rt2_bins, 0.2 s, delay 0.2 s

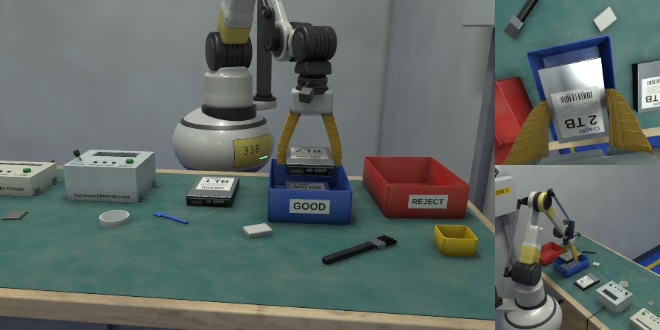R 528 -149 956, 0 0 -100, -69 -73 0, 98. Camera 1197 -859 1249, -75 60 -29, 63 78 0

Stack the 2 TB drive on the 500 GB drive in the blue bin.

0 128 129 118 129 129 128 61
